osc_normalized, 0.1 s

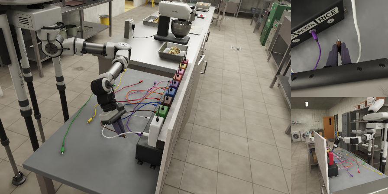R 740 -243 70, 49 -12 -87, -26 -97 -1, 10. Base. Camera 1002 -885 717, -22 81 -55, 95 31 9

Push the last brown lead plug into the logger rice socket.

[0.057, -0.012, -0.032, -0.001, 0.004, 0.089, 0.99, 0.000, 0.000, 0.000]
